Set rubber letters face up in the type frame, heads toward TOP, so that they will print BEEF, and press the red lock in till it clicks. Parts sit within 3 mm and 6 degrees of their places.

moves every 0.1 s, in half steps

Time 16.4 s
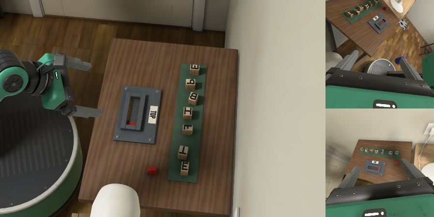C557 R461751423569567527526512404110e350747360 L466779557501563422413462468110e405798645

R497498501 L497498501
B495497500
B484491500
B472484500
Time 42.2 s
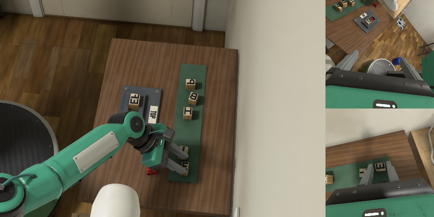C557 R514827416568573490485500401034e416755358 L448779539501563422413462468110e388798628

R502520501
R497512501
R497504501
R497500501
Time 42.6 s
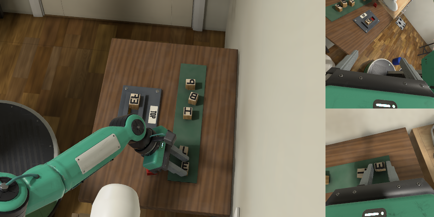C557 R514830416568573490485500401034e418756358 L448779539501563422413462468110e388798628

hold
hold
R497498501500500500466
hold
hold
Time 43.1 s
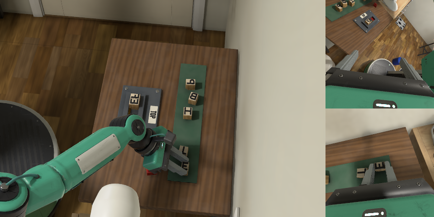C557 R514830416568573490485500401027e418756358 L448779539501563422413462468110e388798628

hold
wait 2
R497468501
R497442503500498500500e491480495
R489444513500488500500
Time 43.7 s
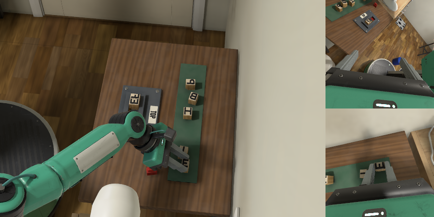C557 R514824416568573490486500401027e416754357 L448779539501563422413462468110e388798627

R481458523500478500500
R473476531500470500500
R469490535500464500500
R466498539500462500500
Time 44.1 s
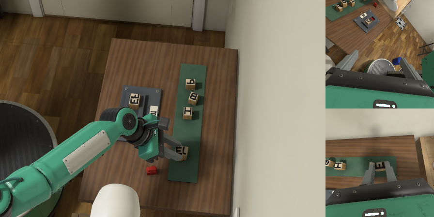C557 R509819422568573505508500400027e411753354 L448779539501563422413462468110e387798628

R467498537500462500500
R469498537500462500500
R468498539500462500500
R468498539500462500500
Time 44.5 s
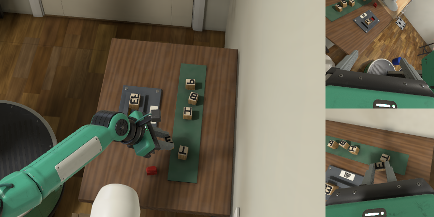C557 R502819430564573524536499407027e406754351 L448779539501563422413462468110e387798627

R467498537500462500500
R467496537500462500500e496494499
R468496539500462500500e503490503
R468498539500462500500
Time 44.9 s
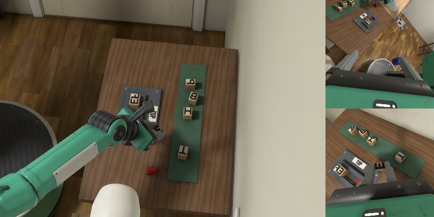C557 R496819439554573542562500421027e405753350 L448779539501563422413462468110e387798628

R469498537500462500500
R467496537500460500500
R467498537500460500500
R468498539500462500500
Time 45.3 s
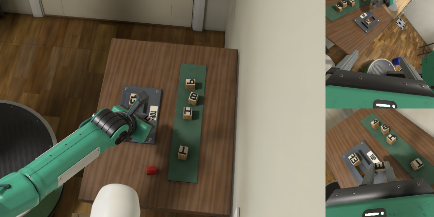C557 R489819447539573556582500443027e406753351 L448779539501563422413462468110e387798627

R468498539500462500500
R466498539500462500500
R466498539500462500500
R469500535500464500500
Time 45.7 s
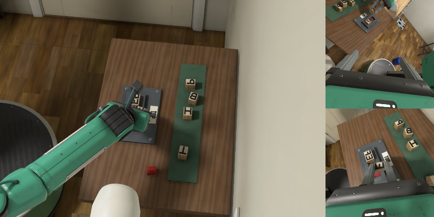C557 R482819455521573565595500469027e410754353 L448779539501563422413462468110e387798627

R473506532500468500500
R478514524500474500500e527498519
R483520517500482500500
R492512510
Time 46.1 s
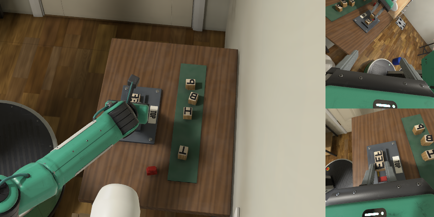C557 R478822461508573568599500489027e415754357 L448779539501563422413462468110e388798628

R497504503500498500500
hold
hold
R496512505
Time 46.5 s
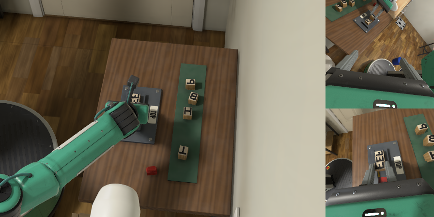C557 R477823461507573568599500490027e415754357 L448779539501563422413462468110e388798628

R496524509
R500520506
R503510503
R501506503
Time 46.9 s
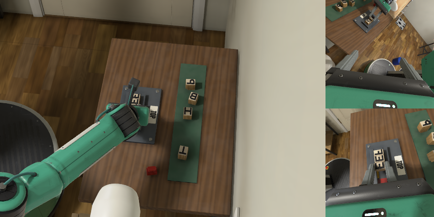C557 R478828462507573568599500490027e417755358 L448779539501563422413462468110e388798628

R499508502
R497506503
R498500506
R498500506
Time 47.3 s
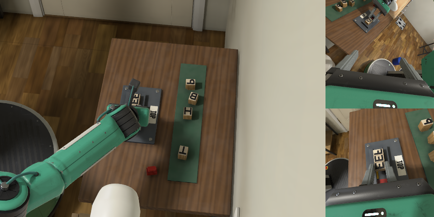C557 R478829463507573568599500490027e418756359 L448779539501563422413462468110e388798628

R497502501
hold
hold
R497500501500500500515
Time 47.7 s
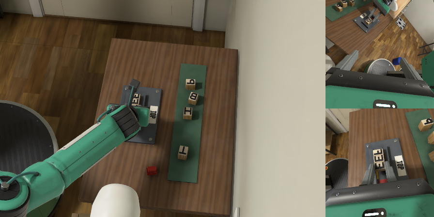C557 R478829463507573568599500490027e418756359 L448779539501563422413462468110e388798628

R497500501500500500510
hold
hold
R497494501
